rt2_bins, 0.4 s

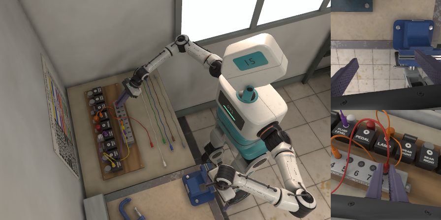R 584 -491 82, 72 4 -69, 6 -100 0, 13. L 399 300 281, 0 0 -100, 0 -100 0, 128. Base. Camera 742 540 1576, -22 -48 -85, -89 45 -2

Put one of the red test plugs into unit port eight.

0 127 129 111 129 134 128 255 128 128 128 128 128 128 0 128 128 128
